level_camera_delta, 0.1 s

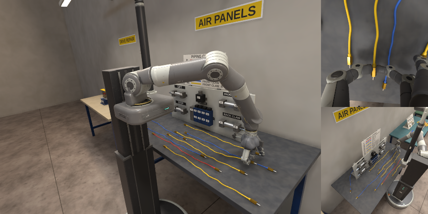R 455 662 855, 2 100 -1, 76 -1 65, 6, tips 0 -16 158, 30 110 168, 0 13 160, -30 111 168. Base. Camera 701, -3 31 95, 100 10 0

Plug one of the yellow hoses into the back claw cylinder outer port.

R496473528497478496494t500510494i500498501m500484490r500505497 B500500500
